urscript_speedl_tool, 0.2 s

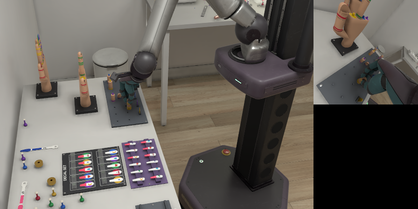R -95 819 1166, 3 100 -2, -51 4 86, 5, tips 15 38 123, 25 57 125, 7 58 126, -10 43 56, -22 42 51. Base. Camera 1629, 1 58 81, 100 -1 0

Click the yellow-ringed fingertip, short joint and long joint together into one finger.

speedl(in_tool([0.001, 0.000, -0.005, 0.00, 0.00, 0.00]), a=5)
rq_move(255)
set_thumb([0.000, -0.026, 0.013])
set_index([0.000, 0.016, 0.010])
set_middle([0.000, 0.010, 0.003])
set_ring([0.000, 0.000, 0.000])
set_little([0.000, 0.000, 0.000])
set_base([0.000, 0.000, 0.00])
